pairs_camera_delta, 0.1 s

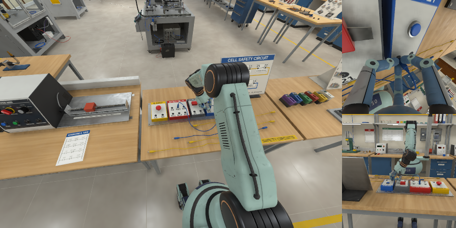R 271 -42 831, 55 62 56, 78 -13 -61, 8, tips 0 -8 142, 13 5 143, -12 5 143. Base. Camera 715, 0 -58 -81

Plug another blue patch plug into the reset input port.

position x=+1 y=-2 z=-3 rotation rx=+1.8 ry=-4.6 rz=+3.3 grip=+6 thumb thumb_x=+0 thumb_y=-3 thumb_z=+0 index index_x=+3 index_y=+3 index_z=+0 middle middle_x=-3 middle_y=+3 middle_z=+0 | base forward=+0 left=+0 turn_left=+0.0
